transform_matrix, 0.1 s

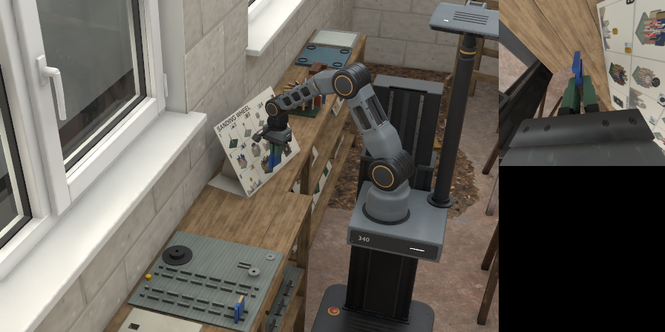R -105 -434 185, 0 -1 -100, -34 -94 1, 9. Base. Camera 1927 149 1437, -80 -27 -53, -32 95 0
matrix: 0.941 -0.339 0.002 -0.105 -0.339 -0.941 -0.009 -0.434 0.005 0.008 -1.000 0.185; gripper: 0.009
base: 0.000 0.000 0.000

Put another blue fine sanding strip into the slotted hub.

matrix: 0.941 -0.339 0.003 -0.105 -0.339 -0.941 -0.009 -0.434 0.005 0.008 -1.000 0.185; gripper: 0.000
base: -0.066 0.000 -0.001
